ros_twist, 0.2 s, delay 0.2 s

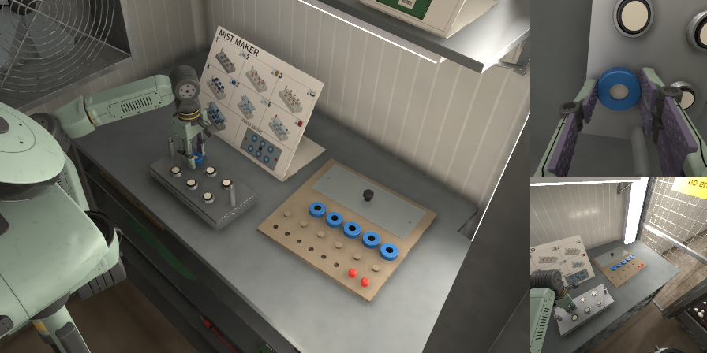R 650 192 62, 0 0 -100, -99 -17 0, 42. Camera 33 -721 1074, 49 50 -71, 71 -70 0

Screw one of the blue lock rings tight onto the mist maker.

twist: {linear: {x: 0.001, y: 0.001, z: -0.001}, angular: {x: 0.00, y: 0.00, z: -0.55}}
gripper: {position: 0.036}
